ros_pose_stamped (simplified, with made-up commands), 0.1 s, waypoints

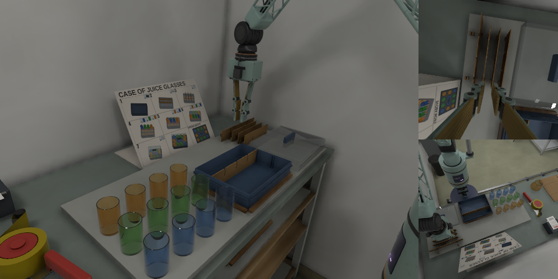R 801 -189 983, -1 2 -100, -100 0 1, 20. Camera 202 780 1363, 57 -72 -40, -77 -64 5
pose: {position: {x: 0.8013, y: -0.1890, z: 0.9830}, orientation: {x: -0.708, y: 0.707, z: 0.010, w: 0.001}}
gripper: {position: 0.0200}

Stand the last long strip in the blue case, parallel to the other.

pose: {position: {x: 0.8204, y: -0.2126, z: 0.9830}, orientation: {x: -0.707, y: 0.707, z: -0.001, w: 0.003}}
